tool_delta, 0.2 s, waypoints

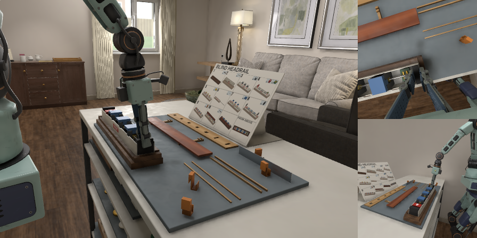R -95 281 731, 13 99 6, 46 0 -89, 15. Base. Camera 371, 1 28 96, 100 -2 0

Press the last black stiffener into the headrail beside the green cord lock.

R499501502500500500485 B500500500
